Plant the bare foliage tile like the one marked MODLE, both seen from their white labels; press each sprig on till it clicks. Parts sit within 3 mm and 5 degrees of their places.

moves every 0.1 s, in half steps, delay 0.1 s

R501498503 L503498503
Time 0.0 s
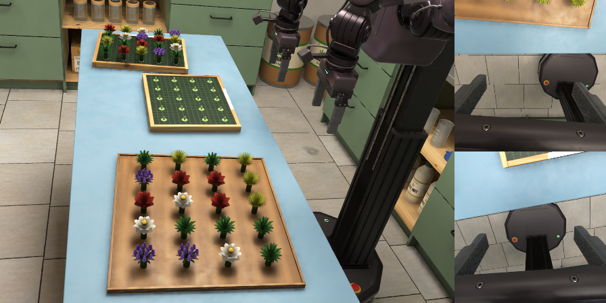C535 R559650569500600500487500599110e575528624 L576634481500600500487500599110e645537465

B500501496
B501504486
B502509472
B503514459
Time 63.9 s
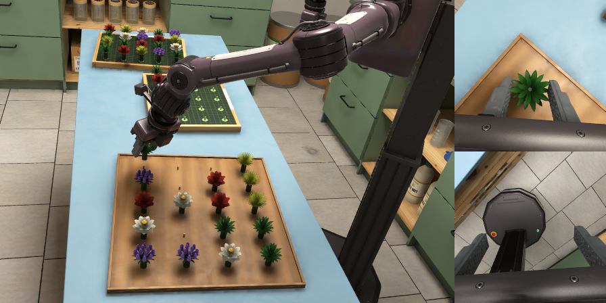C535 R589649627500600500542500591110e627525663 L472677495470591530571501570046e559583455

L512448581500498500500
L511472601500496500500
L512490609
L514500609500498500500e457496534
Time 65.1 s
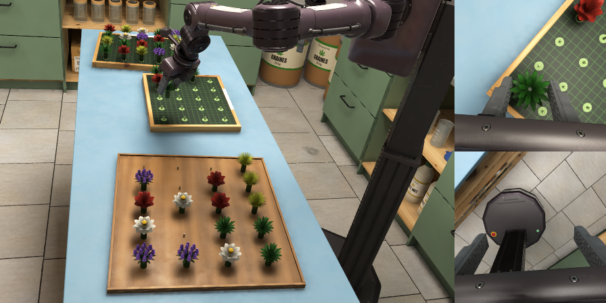C535 R589649628500600500542500591110e627525663 L479670564469591528566500575046e536583483

L516498610500498502500
L517498608
L515498605500496500500
L513498593e483502588
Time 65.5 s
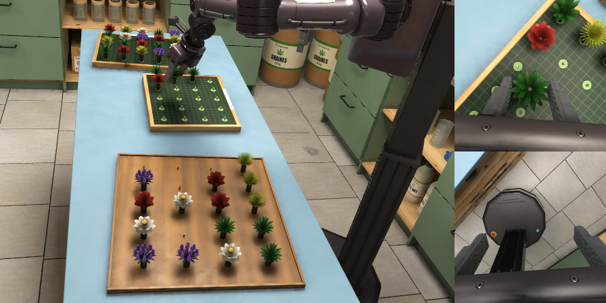C535 R589649628500600500542500591110e627525663 L482670588468591527564500577046e529585502

L513498579502498500500
L510496556502496500500
L507498533
L504498513
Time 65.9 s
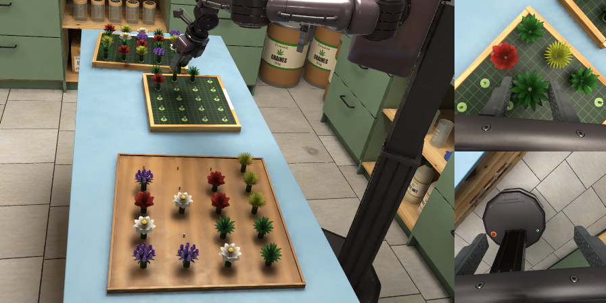C535 R589649628500600500542500591110e628525663 L484670602467591526562500578046e528585515

L502498502
hold
hold
hold
hold
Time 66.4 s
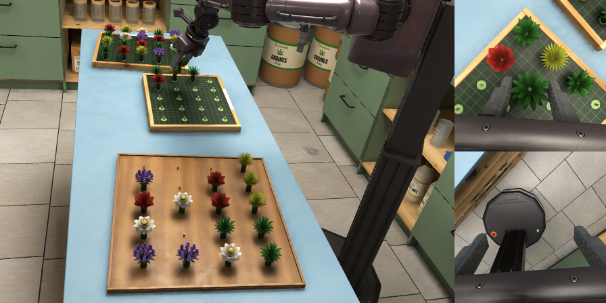C535 R589649628500600500542500591110e628525663 L484670602467591527562500578046e528585515

L503498496
hold
hold
hold
L500526500
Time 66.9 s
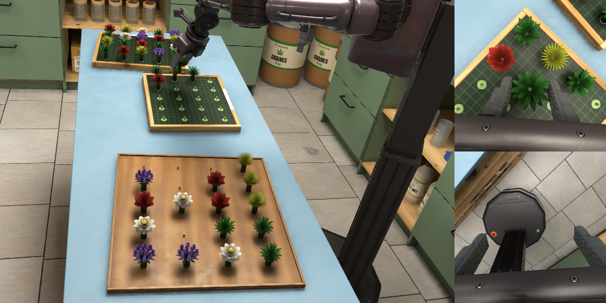C535 R589649628500600500542500591110e628525663 L484670602467591527562500578046e528585515

L495552503
L498554502
L500544500
L502536498e504516517
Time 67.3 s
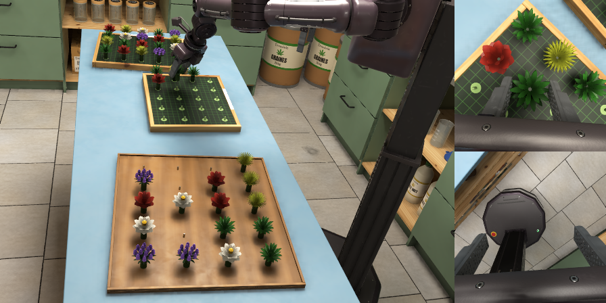C535 R589649628500600500542500591110e628525663 L483680602467591526562500578046e529591518

L504530499e502508516
L502526498500500502500e502512514
L502528500
L502528498
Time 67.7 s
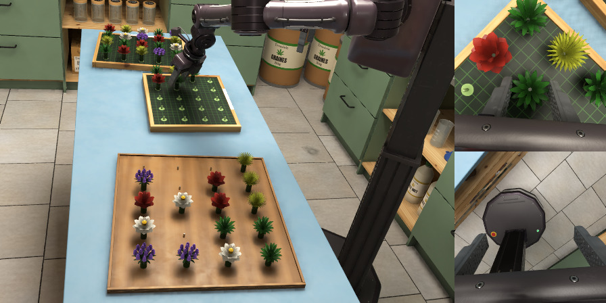C535 R589649628500600500542500591110e627525663 L483687602467590526562500578046e529593519

L502534498
L502536498
L502534498
L502514498
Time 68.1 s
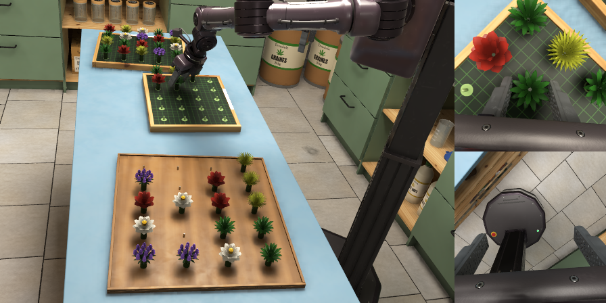C535 R590649627500600500542500591110e627525663 L483687602465590527562500578046e529594519

L502496498
L502490498
hold
hold
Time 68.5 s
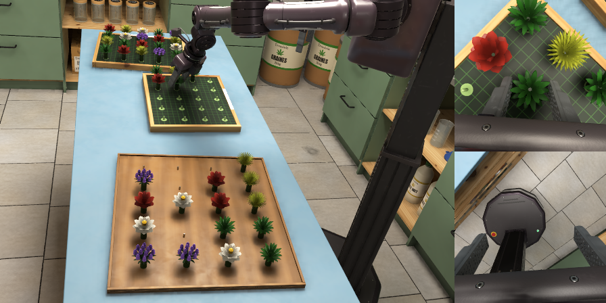C535 R588650628501600500542500591110e627525663 L483687602467591526562500578046e529593518

L502490500500500500513
hold
hold
hold
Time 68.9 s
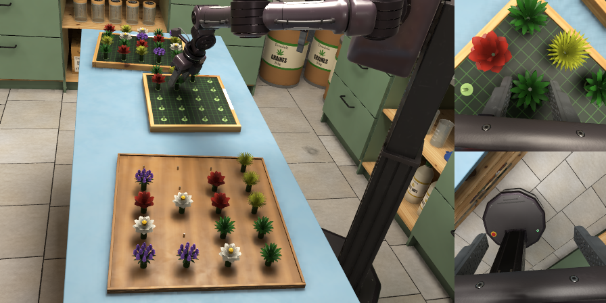C535 R589649628500600500542500591110e628525663 L483687602467591526562500578046e529593519

hold
hold
L502494498
L502480498
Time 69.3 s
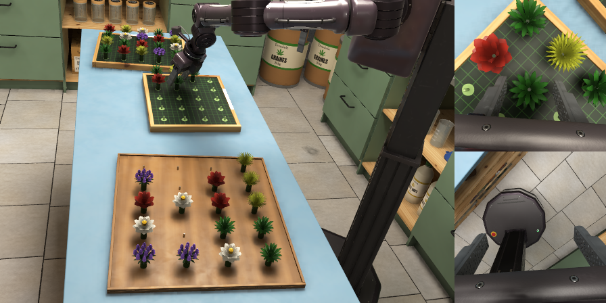C535 R589649628500600500542500591110e627525663 L483685602467591526562500578059e529592519

L503462490
L507444479
L515444456e498470455
L524470421e505476426
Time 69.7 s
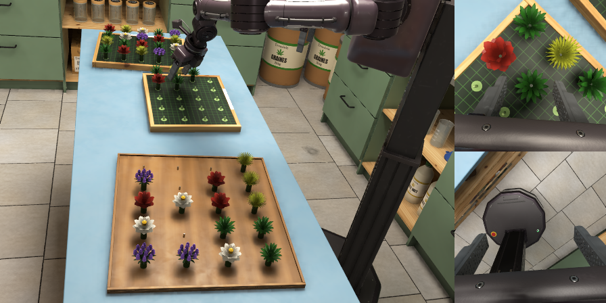C535 R589649628500600500542500591110e627524663 L484676599467590526562500578059e528587511

L529490399500502500504e514486407
L532498393500504500500
L535500396
L539500401500502498500
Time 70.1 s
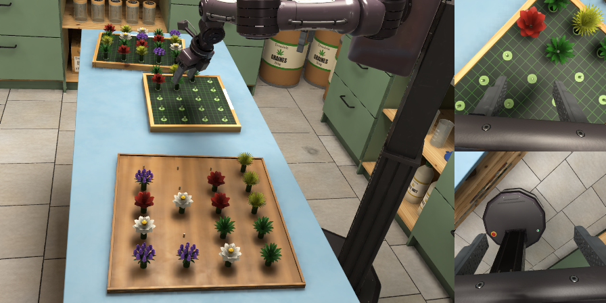C535 R589649628500600500542500591110e627524663 L490673577467590527564500577059e533585488

L541500401500504500500
L545500401
L550500404500502500500
L552498407498504498500
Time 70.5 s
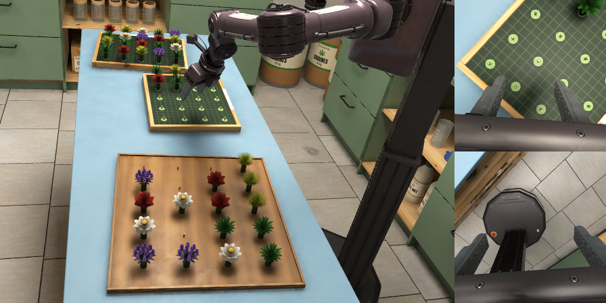C535 R589649628500600500542500591110e627524663 L499673555467590528565500576063e547584467

L556500409
L559500412500502500500
L563500414500504500500
L565498417
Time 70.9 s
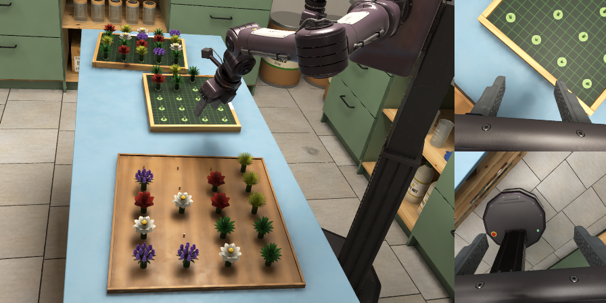C535 R589649627500600500542500591110e627524663 L512673535468591528567500574063e567582450

L567500417500502500500e614490452
L571502417500502500500e623492461
L572504422500504500500e623486476
L572510422e615476489
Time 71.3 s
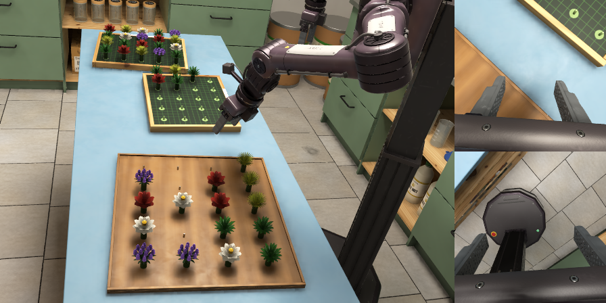C535 R589649627500600500542500591110e627525663 L527674516469591529568500573063e595579442

L567514429500502500500e601474499
L558516438500502500500e580476506
L545514454500504500500e558478506
L533512468e533488507
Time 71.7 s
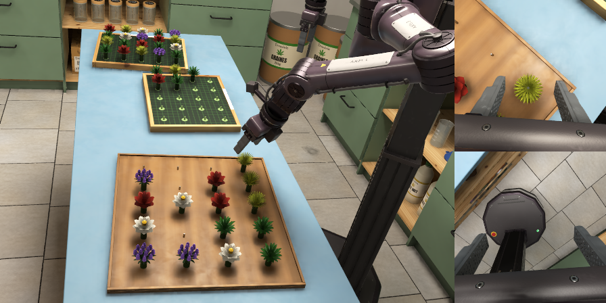C535 R589649627500600500542500591110e627525663 L540677501470591530570500571063e614574442

L519506483e518496505
L509502493
hold
hold
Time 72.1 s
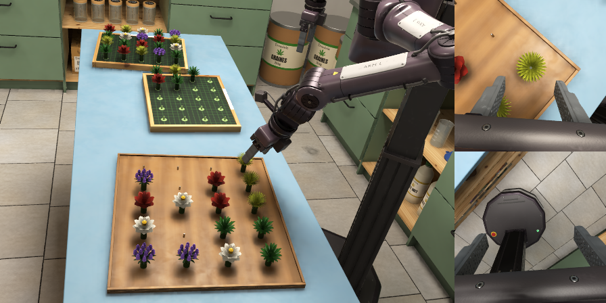C535 R589649628500600500542500591110e627525663 L543678497470591530571500571063e617573443

L495510509
L485524518500502500500
L480538523
L480544523
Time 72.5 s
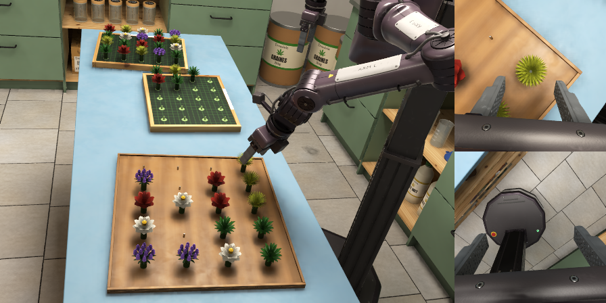C535 R589649628500600500542500591110e627525663 L541682500470591530571500570063e608576442

L486536516
L495524507
L504510503
hold
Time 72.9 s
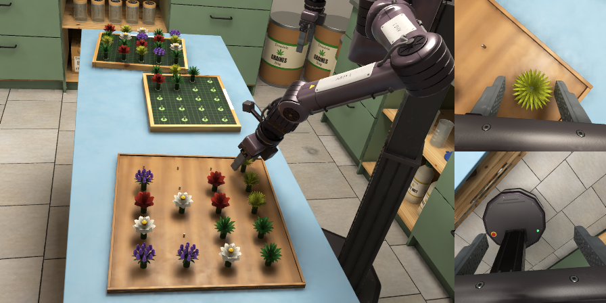C535 R589649627500600500542500591110e627525663 L538690503471591530571500570063e601578441

L504498501
L502498502500500500470
hold
hold
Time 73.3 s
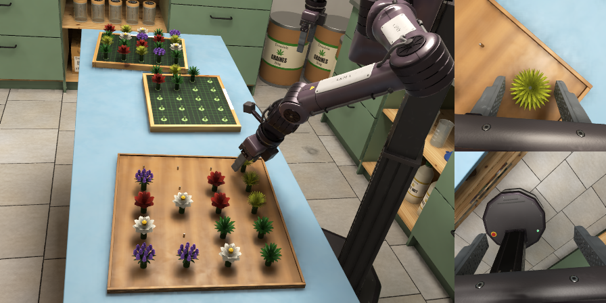C535 R589649628500600500542500591110e627525663 L538690503470591530571500570063e601578441

L502498500
hold
hold
hold
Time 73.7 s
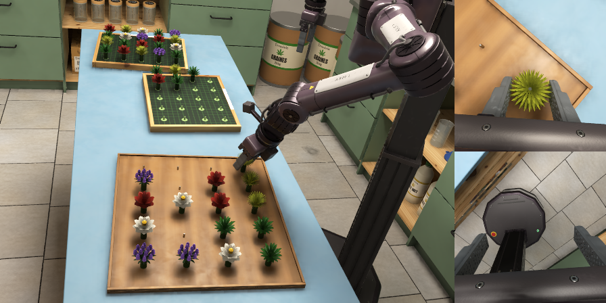C535 R589649628500600500542500591110e627525663 L538690503470591530571500570046e601578441

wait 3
L502498502
hold
L502498502
hold
hold
L504484501
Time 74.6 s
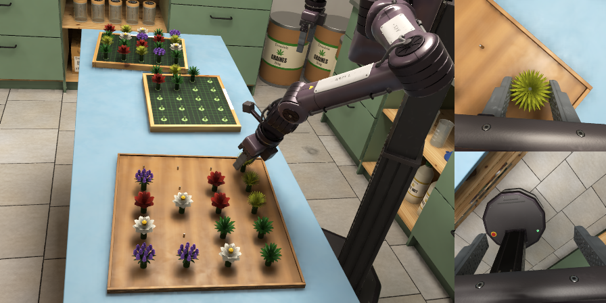C535 R589649628500600500542500591110e627525663 L538690503470591530571500570046e600578441

L504464503e526500500
L501440504
L493422509
L472426528500498500500
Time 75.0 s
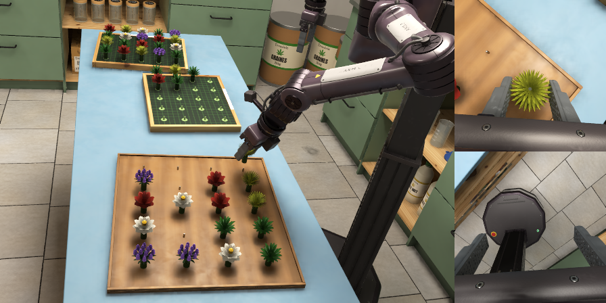C535 R589649627500600500542500591110e627525663 L537678504470591530571500570046e608576442

L448444551500496500500
L432470567
L425490572498498500500
L426498574500496500500
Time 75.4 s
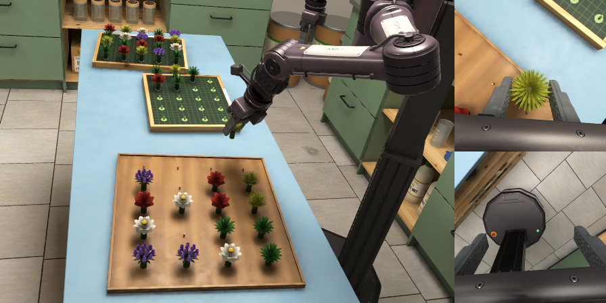C535 R589649628500600500542500591110e627525663 L523670517470591529570500572046e588580443

L430498575
L434496577500498502500
L432496579500496502500
L434498579e400506564
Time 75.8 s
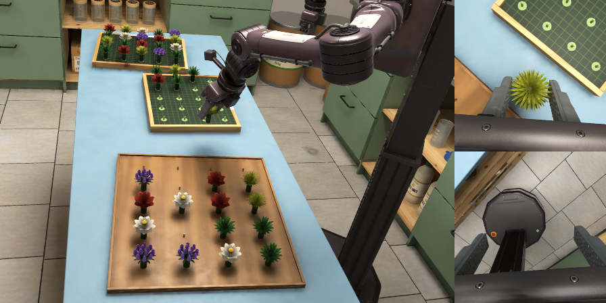C535 R589649627500600500542500591110e627525663 L507670534469591528568500574046e563582453

L434498579500496500500e407500569
L436498580e416498577
L439498582500498502500
L443496585500496502500
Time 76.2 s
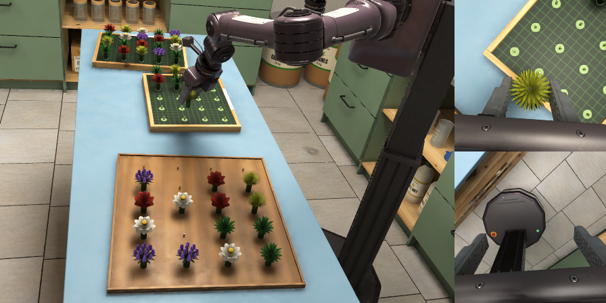C535 R589649628500600500542500591110e627525663 L491671552469591528566500575046e544583469

L445498585
L447498587500498500500
L449498586500496502500e456502595
L454498576e467502586
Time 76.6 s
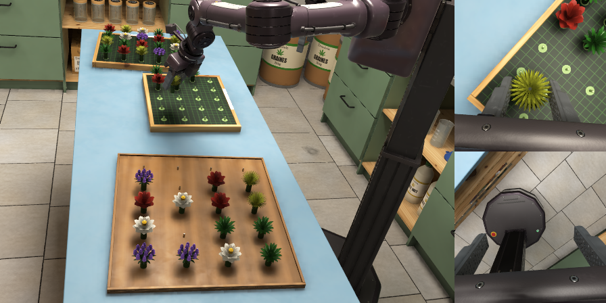C535 R589649628500600500542500591110e627524663 L479671572468591527564500577046e533584490

L462496563502498502500e477504575
L476498543502496500500
L486498526
hold
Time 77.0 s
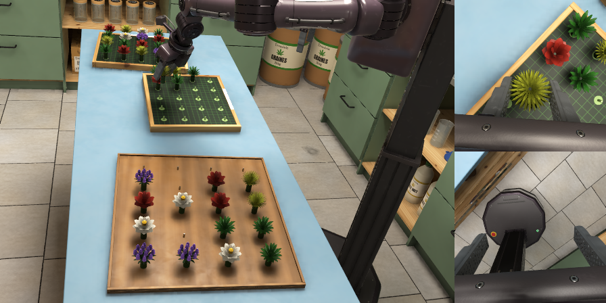C535 R589649628500600500542500591110e627524663 L472671582467591526562500578046e529584501

L502498502
L502498498
hold
hold
hold
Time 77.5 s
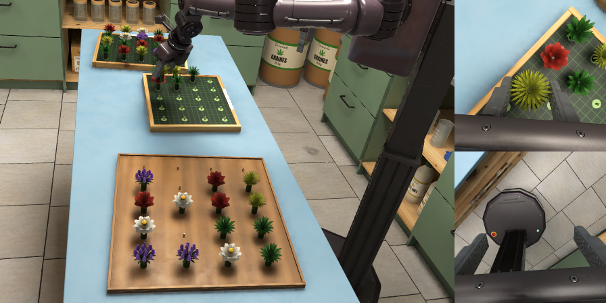C535 R589649628500600500542500591110e627525663 L472671583467591527562500578046e529584502

hold
hold
L502498498
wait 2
L500524502
L497550504
L500554502
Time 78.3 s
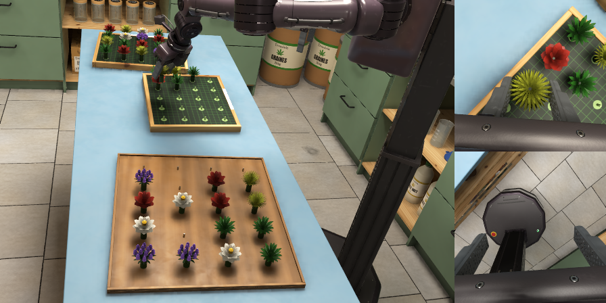C535 R589649628500600500542500591110e627525663 L471675583467591526562500578046e529587504

L502544500
L504536501
L504528499
L502526498
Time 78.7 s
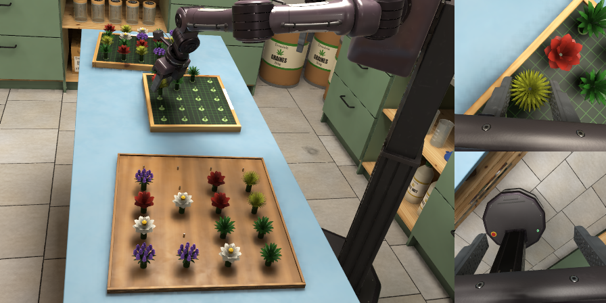C535 R589649628500600500542500591110e627524663 L471685583467591526562500578046e530592505

L502528498
L502526498e500512516
L502534498e499510520
L502536498e500514516
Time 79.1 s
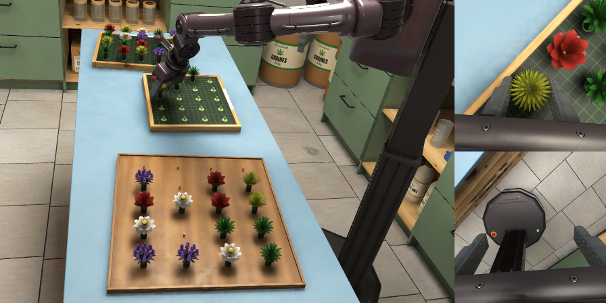C535 R590649627500600500542500591110e627524663 L471687583466590527562501578046e529592507

L502532498
L502514498
L504494499
L504490499
